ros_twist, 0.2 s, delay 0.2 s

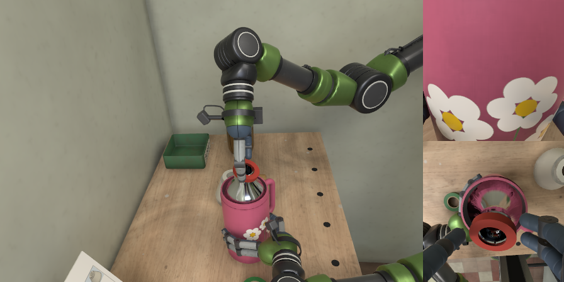R 631 209 272, 0 1 -100, 14 -99 -1, 59, tips 0 -39 146, 12 36 147, -12 37 147. L 628 208 79, 72 -67 -18, -69 -73 0, 104, tips 0 59 146, 12 -62 146, -12 -62 146. Camera 507 735 686, 28 -79 -54, -96 -26 -11

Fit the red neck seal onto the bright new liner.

right_twist: {linear: {x: -0.001, y: 0.000, z: 0.040}, angular: {x: 0.00, y: 0.00, z: 0.00}}
right_gripper: {position: 0.110}
right_thumb: {thumb_x: 0.000, thumb_y: -0.014, thumb_z: 0.000}
right_index: {index_x: 0.000, index_y: 0.015, index_z: 0.001}
right_middle: {middle_x: 0.000, middle_y: 0.013, middle_z: 0.000}
left_twist: {linear: {x: 0.000, y: 0.000, z: 0.000}, angular: {x: 0.00, y: 0.00, z: 0.00}}
left_gripper: {position: 0.089}
left_thumb: {thumb_x: 0.000, thumb_y: 0.000, thumb_z: 0.000}
left_index: {index_x: 0.000, index_y: 0.000, index_z: 0.000}
left_middle: {middle_x: 0.000, middle_y: 0.000, middle_z: 0.000}
